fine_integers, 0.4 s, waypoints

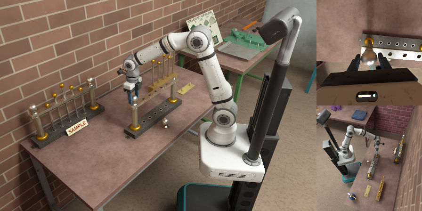R 544 -119 1030, -1 0 -100, -40 -92 0, 54. Base. Camera 307 1081 1864, 7 -81 -58, -100 -9 1
54405,-11898,103036,30704,-6467,-81,5394,0,0,0

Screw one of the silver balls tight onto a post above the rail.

54417,-11872,103027,30706,-6446,-85,3894,18,-1,0
